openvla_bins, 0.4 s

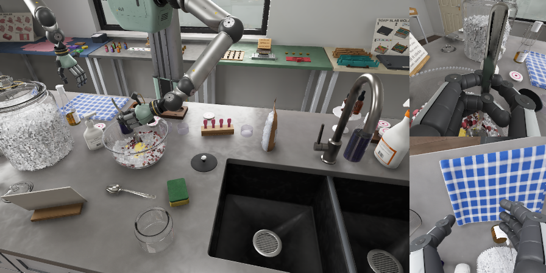R -691 -288 1276, 3 79 61, 97 14 -22, 78, tips 0 -50 145, 23 46 147, 0 46 147, -23 47 147. L -341 -57 967, -93 33 13, -11 -61 78, 0, tips 0 29 143, 23 23 117, 0 24 83, -23 25 112. Base. Camera 1597, -3 -79 -62

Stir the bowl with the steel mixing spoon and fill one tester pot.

128 128 128 128 128 128 159 128 128 128 128 128 128 128 128 128 128 128 128 101 133 116 129 139 171 0 128 128 128 128 128 128 128 128 128 128 128 128 128 128 128
